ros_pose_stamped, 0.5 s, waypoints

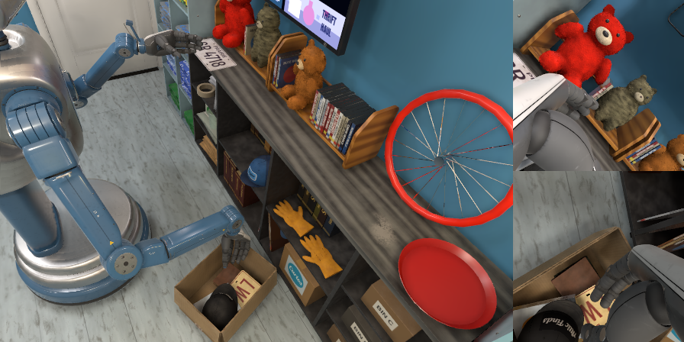R 544 -512 278, -38 -46 -80, 64 49 -59, 38, tips 21 37 177, 30 96 178, 6 96 178, -18 97 172, -39 99 155. L 683 173 934, 56 -83 -4, -83 -56 0, 136, tips 21 15 175, 30 -148 177, 6 -149 178, -18 -150 173, -40 -147 146. Camera 201 -1148 1676, 39 56 -74, 87 -50 8
right_pose: {position: {x: 0.5440, y: -0.5123, z: 0.2777}, orientation: {x: -0.401, y: -0.860, z: 0.307, w: 0.079}}
right_gripper: {position: 0.0381}
right_thumb: {thumb_x: 0.0214, thumb_y: 0.0368, thumb_z: 0.1767}
right_index: {index_x: 0.0296, index_y: 0.0960, index_z: 0.1782}
right_middle: {middle_x: 0.0062, middle_y: 0.0965, middle_z: 0.1780}
right_ring: {ring_x: -0.0180, ring_y: 0.0971, ring_z: 0.1723}
right_little: {little_x: -0.0389, little_y: 0.0993, little_z: 0.1554}
left_pose: {position: {x: 0.6827, y: 0.1734, z: 0.9344}, orientation: {x: 0.636, y: -0.338, z: 0.613, w: 0.325}}
left_gripper: {position: 0.1363}
left_thumb: {thumb_x: 0.0213, thumb_y: 0.0154, thumb_z: 0.1753}
left_index: {index_x: 0.0299, index_y: -0.1484, index_z: 0.1770}
left_middle: {middle_x: 0.0056, middle_y: -0.1490, middle_z: 0.1779}
left_ring: {ring_x: -0.0178, ring_y: -0.1499, ring_z: 0.1726}
left_little: {little_x: -0.0399, little_y: -0.1470, little_z: 0.1459}

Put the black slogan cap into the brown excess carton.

right_pose: {position: {x: 0.5236, y: -0.4998, z: 0.4010}, orientation: {x: -0.401, y: -0.857, z: 0.311, w: 0.089}}
right_gripper: {position: 0.0380}
right_thumb: {thumb_x: 0.0217, thumb_y: 0.0363, thumb_z: 0.1767}
right_index: {index_x: 0.0296, index_y: 0.0959, index_z: 0.1782}
right_middle: {middle_x: 0.0062, middle_y: 0.0963, middle_z: 0.1779}
right_ring: {ring_x: -0.0180, ring_y: 0.0962, ring_z: 0.1723}
right_little: {little_x: -0.0389, little_y: 0.0986, little_z: 0.1554}
left_pose: {position: {x: 0.6827, y: 0.1735, z: 0.9344}, orientation: {x: 0.637, y: -0.338, z: 0.613, w: 0.325}}
